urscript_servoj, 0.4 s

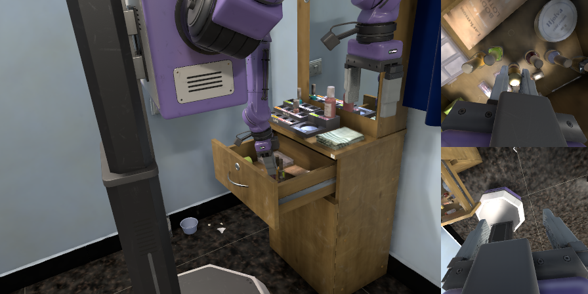R joints 153 47 26 135 -47 -69 77, 366 -214 919, 0 0 -100, 0 -100 0, 94. L joints 92 15 11 106 -1 26 -60, 355 219 564, 18 -11 -98, -55 -84 0, 23. Torso joints 700. Base. Camera -116 -764 1159, 26 87 -41, 94 -33 -9
servoj([2.6776, 0.8149, 0.4540, 2.3527, -0.8134, -1.2087, 1.3437]) # right
rq_move(0) # right
servoj([1.5992, 0.2663, 0.1850, 1.8420, -0.0233, 0.4459, -1.0539]) # left
rq_move(194) # left
set_torso([0.700])
set_base([0.000, 0.000, 0.0000])

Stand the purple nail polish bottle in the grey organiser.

servoj([1.9328, 0.2762, 0.1012, 2.0770, 0.0353, 0.3470, -1.0348]) # left
rq_move(255) # left
set_base([0.000, 0.000, 0.0001])
